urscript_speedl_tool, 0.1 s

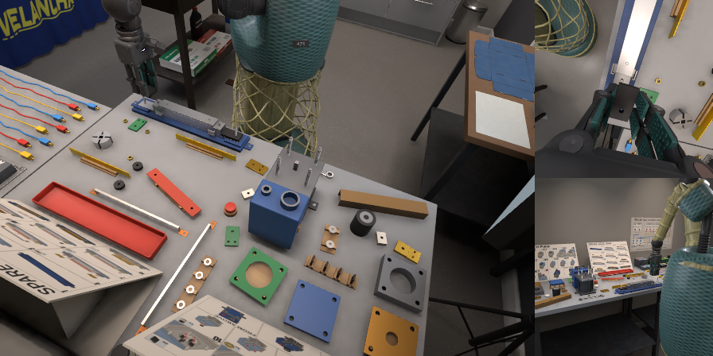R -319 560 773, 0 100 -1, -40 0 -92, 31. Base. Camera 668, 6 78 62, 100 -8 0

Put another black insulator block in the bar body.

speedl(in_tool([-0.044, -0.033, 0.051, 0.00, 0.00, 0.00]), a=5)
rq_move(206)
set_base([0.000, 0.000, 0.00])
